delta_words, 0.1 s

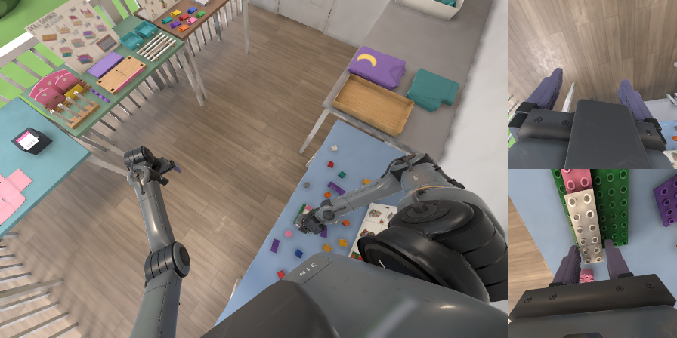R 247 927 15, 0 100 0, 83 0 -55, 41. L -397 752 226, 0 100 0, 85 0 53, 94. Base. Camera 1731, 0 95 32, 100 0 0

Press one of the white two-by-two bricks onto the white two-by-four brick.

R right 0 tipaway 0 open 2 L right 0 B500500500
